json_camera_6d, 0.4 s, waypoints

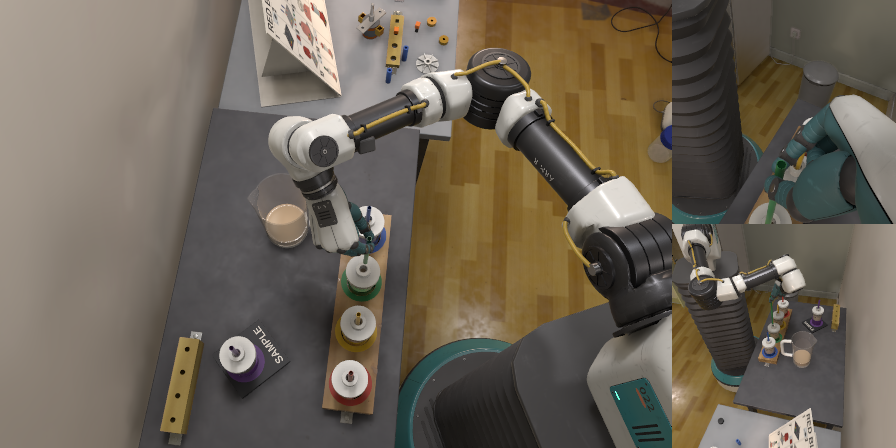R 54 29 1031, 50 29 82, 3 94 -35, 0, tips 16 38 124, 16 55 125, 6 45 63, -10 42 56, -22 41 51. Base. Camera 1275, 0 -36 -93
{"arm": {"position": [0.054, 0.029, 1.031], "rotation": [0.868, -0.201, -0.454, 0.032, 0.935, -0.353], "gripper": 0.000, "thumb": [0.016, 0.038, 0.124], "index": [0.016, 0.055, 0.125], "middle": [0.006, 0.045, 0.063], "ring": [-0.010, 0.042, 0.056], "little": [-0.022, 0.041, 0.051]}, "base": [0.000, 0.000, 0.000]}

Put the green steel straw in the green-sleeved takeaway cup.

{"arm": {"position": [0.052, 0.038, 1.035], "rotation": [0.868, -0.201, -0.454, 0.033, 0.935, -0.353], "gripper": 0.000, "thumb": [0.018, 0.050, 0.120], "index": [0.018, 0.045, 0.121], "middle": [0.006, 0.045, 0.063], "ring": [-0.010, 0.042, 0.056], "little": [-0.022, 0.041, 0.051]}, "base": [0.000, 0.000, 0.000]}
